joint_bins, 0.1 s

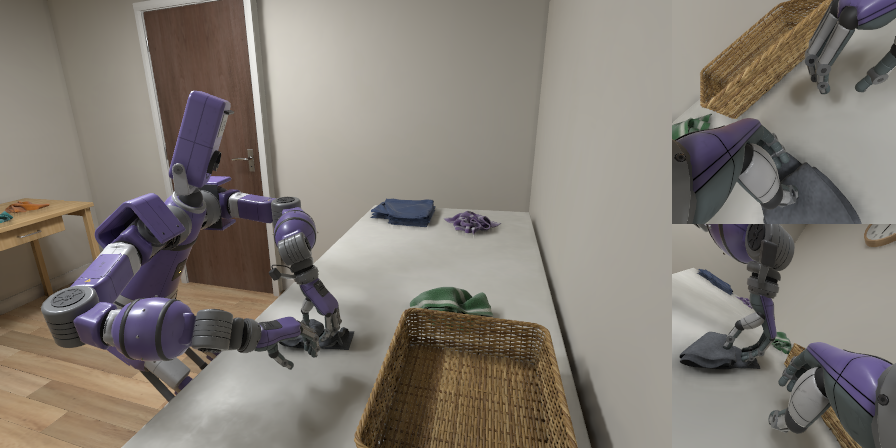R joints 71 78 -39 92 129 -43 -59, 557 -343 853, 29 29 -91, 64 64 41, 36, tips 15 21 125, 21 72 125, 4 73 125, -13 73 121. L joints 124 -12 -93 60 70 -75 60, 552 -194 819, -23 6 -97, -94 25 24, 33, tips 15 -22 124, 21 -71 125, 4 -71 125, -13 -70 122. Torso joints 289. Base. Camera 838 -1069 1393, -23 93 -30, 97 23 -5

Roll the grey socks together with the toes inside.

128 128 128 128 128 128 128 98 128 128 128 128 128 128 128 128 128 128 128 128 130 128 124 129 130 131 130 85 128 128 128 128 128 128 128 128 128 128 128 128 128 128 128 128
